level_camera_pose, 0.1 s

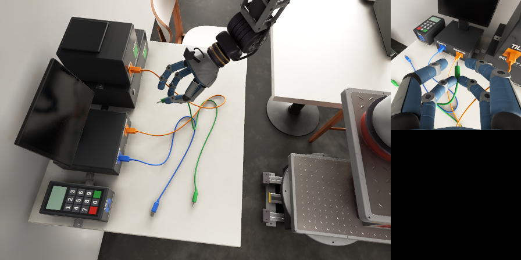R -45 589 371, -74 58 -35, -42 0 91, 28, tips 18 -21 147, 18 23 146, -18 11 146, -18 -6 146. Camera 759, 4 91 41, 100 -4 0
R489647343426558465458500591028t500500500i500500500m500500500r500500500

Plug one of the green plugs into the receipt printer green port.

R487646354421558478474500596028m500491496r500508497
